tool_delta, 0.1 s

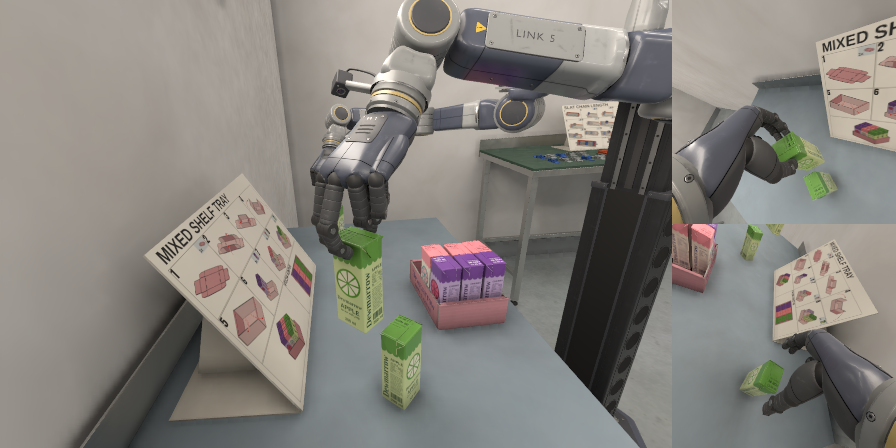R -27 264 879, 0 100 -1, -37 -1 -93, 91, tips 15 -7 125, 24 100 126, 6 99 125, -10 40 66, -21 39 60. L 11 152 334, 0 100 0, 69 0 72, 34, tips 15 -21 124, 24 -70 125, 6 -71 125, -11 -43 56, -22 -41 51. Base. Camera 1293, -3 37 93, 100 7 0

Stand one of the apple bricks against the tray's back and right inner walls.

R496498515500500500480t500511500i500489500m500488500r500500500l500500500 L507525500500500507485t500489498i499505499m500505498r500500500l501501501 B500500500
